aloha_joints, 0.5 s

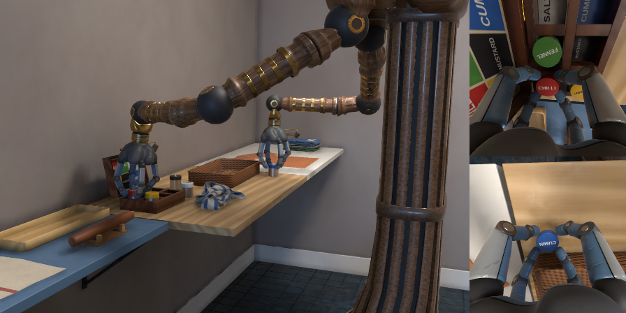R joints 90 54 -97 101 53 -92 -31, 532 -543 56, 0 0 -100, 72 69 0, 54, tips 0 -36 179, 36 0 179, 0 37 179, -37 0 179. L joints 38 58 -84 74 54 -80 79, 801 239 60, 12 0 -99, -72 -69 -9, 46, tips 0 32 178, 33 0 178, 0 -33 179, -33 0 179. Torso joints 465. Base. Camera -209 1913 494, 35 -92 -16, -93 -36 1
[0.672, 1.021, -1.473, 1.293, 0.946, -1.403, 1.386, 0.23, 0.000, 0.032, 0.178, 0.033, 0.000, 0.178, 0.000, -0.033, 0.179, -0.033, 0.000, 0.179, 1.579, 0.939, -1.684, 1.771, 0.931, -1.599, -0.546, 0.28, 0.000, -0.036, 0.179, 0.036, 0.000, 0.179, 0.000, 0.037, 0.179, -0.037, 0.000, 0.179, 0.465, 0.000, 0.000, 0.000]

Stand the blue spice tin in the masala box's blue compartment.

[0.736, 1.054, -1.478, 1.396, 0.974, -1.461, 1.407, 0.40, 0.000, 0.049, 0.179, 0.049, 0.000, 0.179, 0.000, -0.049, 0.178, -0.050, 0.000, 0.178, 1.583, 0.936, -1.690, 1.773, 0.924, -1.595, -0.545, 0.15, 0.000, -0.026, 0.175, 0.021, 0.000, 0.173, 0.000, 0.022, 0.173, -0.022, 0.000, 0.173, 0.465, 0.000, 0.000, 0.000]
